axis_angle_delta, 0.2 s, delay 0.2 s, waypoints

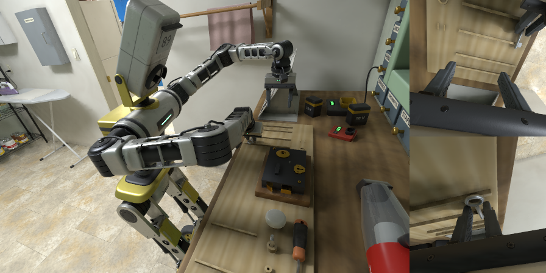R 376 206 31, 5 58 -81, -100 9 0, 18. L 481 276 161, 0 0 -100, -100 9 0, 70. Base. Camera 491 -573 539, -33 79 -52, 94 31 -14

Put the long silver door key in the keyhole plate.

right position: 0.0 0.0 0.1; rotation: -0.40 0.03 0.91 1.0; gripper: 0.0
left position: 0.0 0.0 0.0; rotation: 0.85 0.42 0.31 0.2
base: 0.0 0.0 0.0
